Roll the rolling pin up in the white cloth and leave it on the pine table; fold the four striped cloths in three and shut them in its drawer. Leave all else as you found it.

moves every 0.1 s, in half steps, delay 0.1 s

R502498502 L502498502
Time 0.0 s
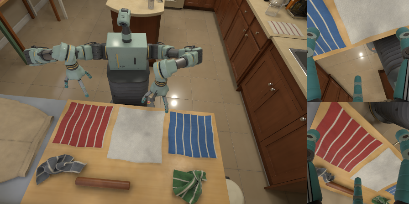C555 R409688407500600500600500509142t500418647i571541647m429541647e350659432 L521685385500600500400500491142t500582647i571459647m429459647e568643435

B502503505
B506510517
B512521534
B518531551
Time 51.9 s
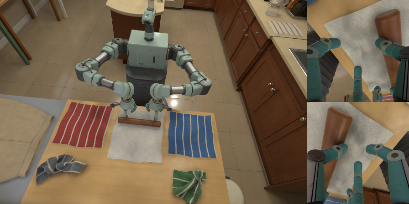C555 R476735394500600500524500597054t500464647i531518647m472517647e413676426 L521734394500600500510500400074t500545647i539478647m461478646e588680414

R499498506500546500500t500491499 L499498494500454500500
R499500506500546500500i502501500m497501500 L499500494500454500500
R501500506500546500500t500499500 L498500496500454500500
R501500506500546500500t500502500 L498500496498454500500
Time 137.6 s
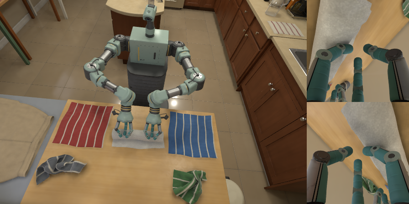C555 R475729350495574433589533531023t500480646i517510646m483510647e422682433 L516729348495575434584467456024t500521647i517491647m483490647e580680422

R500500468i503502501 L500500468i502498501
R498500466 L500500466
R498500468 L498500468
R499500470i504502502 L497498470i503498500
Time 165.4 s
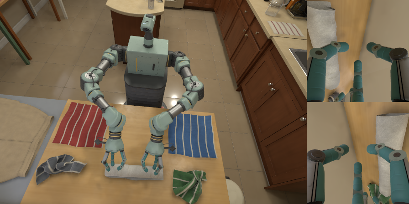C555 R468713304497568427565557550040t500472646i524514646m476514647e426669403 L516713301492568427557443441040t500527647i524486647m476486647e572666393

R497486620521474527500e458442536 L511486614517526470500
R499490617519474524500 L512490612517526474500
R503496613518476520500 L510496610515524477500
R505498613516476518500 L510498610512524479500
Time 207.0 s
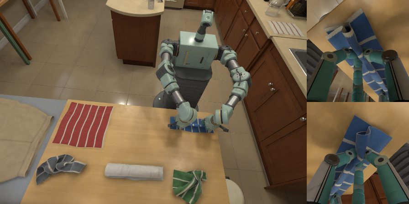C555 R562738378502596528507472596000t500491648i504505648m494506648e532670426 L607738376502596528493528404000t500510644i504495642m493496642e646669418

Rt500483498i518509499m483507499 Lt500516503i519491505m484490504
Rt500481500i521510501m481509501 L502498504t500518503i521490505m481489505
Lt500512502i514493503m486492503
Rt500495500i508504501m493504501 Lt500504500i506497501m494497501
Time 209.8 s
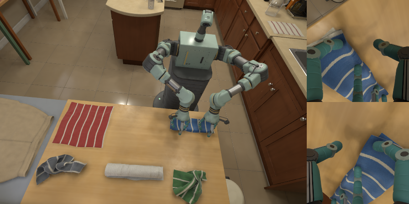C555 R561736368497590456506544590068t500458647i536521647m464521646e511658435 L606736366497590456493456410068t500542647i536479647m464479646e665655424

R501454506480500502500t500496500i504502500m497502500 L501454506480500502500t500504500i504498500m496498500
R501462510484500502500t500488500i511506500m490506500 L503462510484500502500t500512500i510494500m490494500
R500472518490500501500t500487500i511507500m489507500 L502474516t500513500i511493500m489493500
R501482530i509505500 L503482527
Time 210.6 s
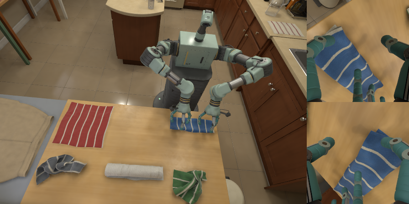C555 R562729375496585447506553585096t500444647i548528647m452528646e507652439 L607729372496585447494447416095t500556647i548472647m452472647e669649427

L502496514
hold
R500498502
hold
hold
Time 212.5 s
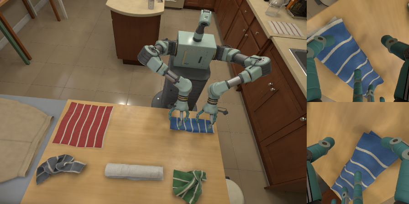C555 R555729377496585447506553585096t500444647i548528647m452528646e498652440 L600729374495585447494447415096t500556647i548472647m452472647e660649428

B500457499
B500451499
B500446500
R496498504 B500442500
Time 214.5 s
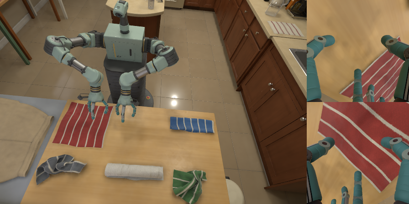C555 R420729387496585447507553585096t500444647i548528647m452528646e363652450 L465729383496585447493447416096t500556647i548472647m452472647e525649437

B500446500
B500451500
L504498502 B501457500
B500463500
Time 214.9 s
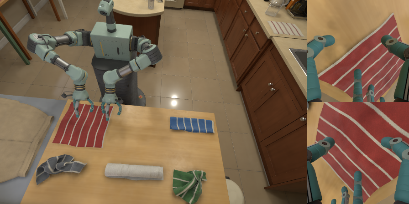C555 R401729388496585447507553585096t500444647i548528647m452528646e347652451 L446729385496585447493447416096t500556647i548472647m452472647e509649439

B500470500
B500476500
B500483500
B500490500
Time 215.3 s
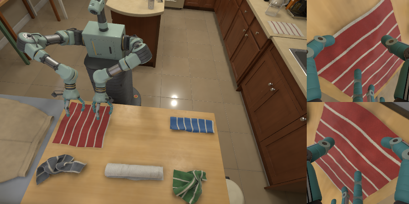C555 R387729389496585447507553585096t500444647i548528647m452528646e333652452 L432729386496585447493447416096t500556647i548472647m452472647e495649440

hold
hold
hold
hold
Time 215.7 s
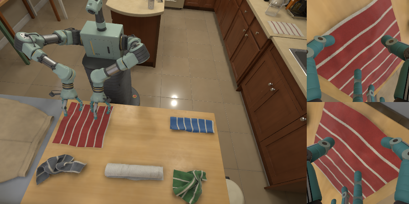C555 R386729389496585447507553585096t500444647i548528647m452528646e332652453 L431729386495585447493447416096t500556647i548472647m452472647e494649440

hold
R499506512 L499504512
R504514523 L502514522
R506526533 L506526535500498500500
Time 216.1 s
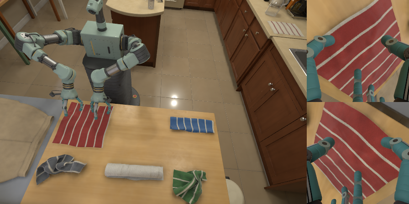C555 R386729390496585447507553585096t500444647i548528647m452528646e332652453 L431729386495585447493447416096t500556647i548472647m452472647e494649440

R508534539500498500500 L507534541
R506536533 L506534535
R504532523 L503532525
R501528512 L501526512
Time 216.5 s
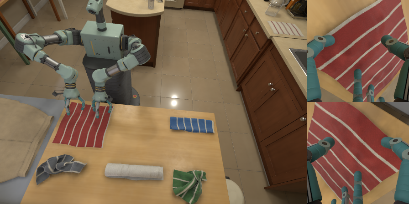C555 R387735395496585447506553585096t500444647i548528647m452528646e331654452 L432735392496585447494447415096t500556647i548472647m452472647e494651439

R501524506 L499524506
R500518504 L500518502
R502512504 L502512502
R501506506 L501506506
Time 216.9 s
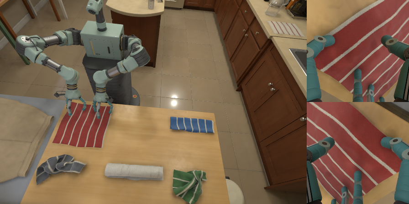C555 R387738396496585447506553585096t500444647i548528647m452528646e331656451 L432738392496585447494447415096t500556647i548472647m452472647e494653438

R501504510 L501504510
R500504514i500502500 L502504514
R500504518 L502502518i501497500
R502502522i500504500 L504502523m500497500
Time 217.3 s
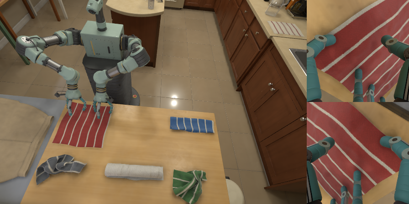C555 R387739397496585447506553584094t500444647i549525646m452526646e331656451 L432739393496585447494447416094t500556647i548475647m452474646e494653438

R501502526i500505500m499504501 L503502527i501495500m500496500
R503502530i500506500m499505501 L503502528
R502502532i500506500 L502502532i501494500m500495500
R502502534i501506500m499506500 L504502535m499495500e496490504
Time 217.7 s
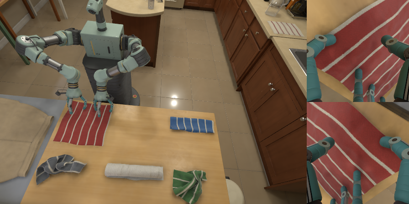C555 R387739400496585447506553584094t500444647i548526646m452525647e331656451 L432739396496585447494447416094t500556647i548475646m452474646e494653438

R502504536i501506500 L504502537i501493500m499495500e496492504
R501504540i501507500m499506500e502494502 L503502541i501493500m499495500
R503504543m499506500 L503502543i501493500m499495500
R501504540m499507500 L503502541
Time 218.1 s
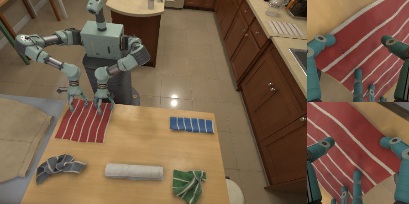C555 R388739405496585447506553584094t500444647i548526646m452526647e331654452 L433739402496585447494447416095t500556647i548473646m452473646e494650439

R502504534i502507500 L504504533m499495500
R501504524 L504504523
Rm498507499 Li502493500
Ri502507500 Lm498495500
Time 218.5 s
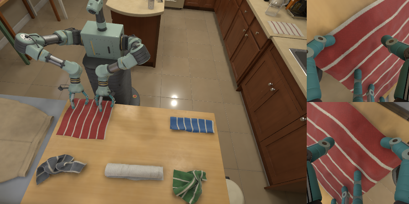C555 R388738410496585447506553584095t500444647i548527646m452527647e331653452 L433739406496585447494447416095t500556647i548473646m452472646e494650439

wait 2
Ri502507500
hold
Ri502507500 L502504504i502493500
R500500504m499505500 L502498504
R500494504 L501492506
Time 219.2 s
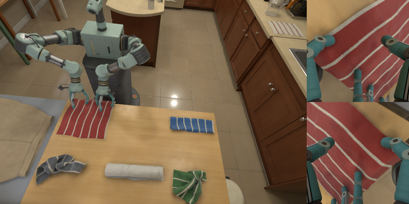C555 R388738410496585447506553584096t500444647i548528647m451529646e331653452 L433738407496585447494447416096t500556647i548472647m452472646e494650439

R499486506i503507500 L501484506i502493500
R499478510 L501478510
R502478520m499500500 L502478518m500502500
R502484532i500497500m500496500 L502484532i500504500m501504500
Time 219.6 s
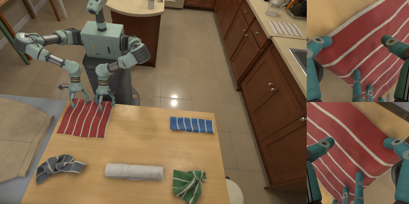C555 R388737411496585447506553585102t500444647i550534647m451533646e330652453 L433737407496585447494447415101t500556647i550466647m450468646e495648441

R504492553i498494500m501495500 L504492553i499506500
R506496569e508486503 L506496569
R508498575 L506498575
R506500571 L506500573
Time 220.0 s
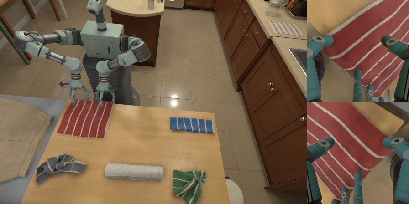C555 R389736417496585447506553585098t500444647i550530647m451529646e330650454 L433735414496585447494447416097t500556647i549471647m451471646e494647441

R505514559 L505514559e478500496
R503530543 L503532543
R503548527 L503548527
R501558512 L501558512
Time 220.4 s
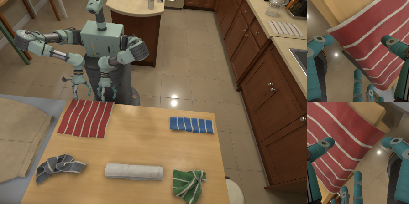C555 R389738427496585447506553585097t500444647i549529647m451528646e333651452 L434738424496585447494447416097t500556647i549471647m451471646e490647440

R502556502 L502554502
R500546496 L500546496
R499530490e503524488 L499530490
R498516484 L498518484
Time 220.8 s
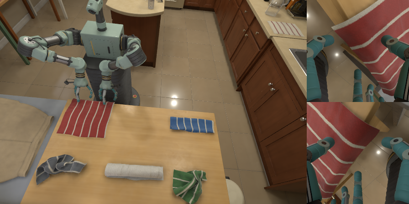C555 R390746428496585447506553585097t500444647i549529647m451528646e335656449 L434746424496585447494447415097t500556647i549471647m451471646e489652437

R497508473 L497508473
R498502466 L498504466e508506499
R496502463 L498500464
R498500468 L500500468
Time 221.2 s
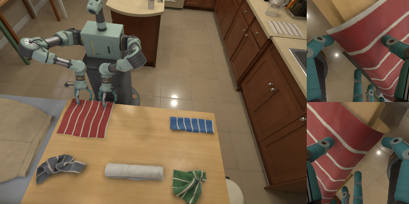C555 R389749423496585447506553585097t500444647i549529647m451528646e334658449 L434749420496585447494447415097t500556647i549471647m451471646e489655436

R498498478 L498498478
hold
hold
L500496500
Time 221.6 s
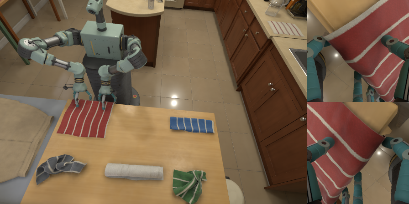C555 R389749419496585447506553585097t500444647i549529647m451528646e334659449 L434749416496585447494447415097t500556647i549471647m451471646e490655436

R500498502
hold
R500498504
R501498508 L501498508
R501498510 L501498512
R502496514 L502498514
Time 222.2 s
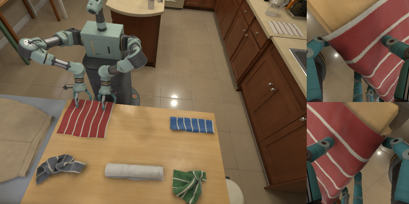C555 R389749420496585447506553585097t500444647i549529647m451528646e334659449 L434749416496585447494447415097t500556647i549471647m451471646e490655436

R502496514m501499500 L500496514t500501500
R502496514t500504500i492495500m509495500 L500496514t500495500i492505500m508505500
R501496510t500499500i499499500m502499500 L501494512t500501500i499501500m502501500
R501494508t500503500i496498500m503498500 L501494508t500496500i496503500m504502500
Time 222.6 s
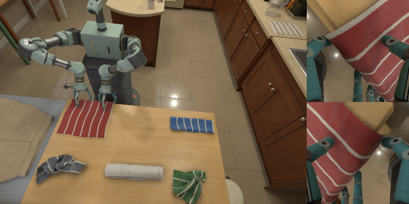C555 R389749422496585447506553585090t500445647i546527647m455526646e334659449 L434749418496585447494447415091t500554647i546473647m454473647e490655436

R499492506t500503500i497498500m502499500 L501492506i497502500m503502500
R500490504 L502492504
R500490504t500504500i496497500m505497500 L502490504t500497500i496502500m504503500
R502490502t500505500i496498500 Lt500495500i496502500m504502500
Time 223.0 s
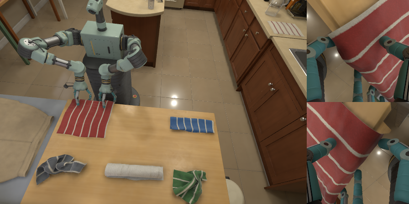C555 R389748422496585447506553585084t500448647i543525647m457525646e334658449 L434748419496585447494447415084t500552647i543475647m457475647e490654436

R502490504t500505500i496497500m504497500 L500490502t500495500i496502500m504503500
Rt500505500i496498500m503498500 L500492502t500495500i496503500m504502500
R500492504t500505500i496497500m504498500 L500490502t500495500i496503500m504502500
R500492502t500505500i496498500m504498500 Lt500495500i496503500m504502500
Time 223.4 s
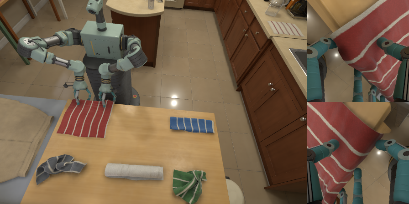C555 R389747422496585447506553585074t500454647i538522647m462522646e334657449 L434747419496585447494447415074t500546647i539478647m462478647e490653437

R500490502t500505500i495498500m504498500 L500490504t500495500i495502500m504503500
R500490502t500505500i496498500m504498500 Lt500495500i495502500m504503500
R500490502t500505500i495497500m504498500 L500490504t500495500i495502500m504503500
R502492504t500505500m504498500 L502490502t500495500i496503500m504502500
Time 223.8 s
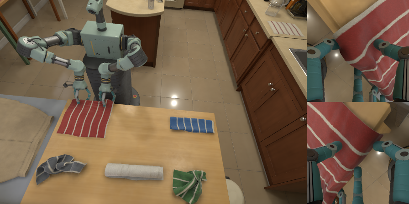C555 R389746422496585447506553585064t500459647i534520647m465520646e333657450 L434746419496585447494447415064t500541647i534480647m465480647e490653437

R502492504t500505500i495497500m504498500 L502490502t500495500i495503500m505502500
R502492504t500505500m504498500 L502490502t500495500m504502500
R500490504t500505500i495497500m504497500 L500492504t500495500i495503500m504502500
R500490502t500505500m504497500 L500492504t500495500m504502500
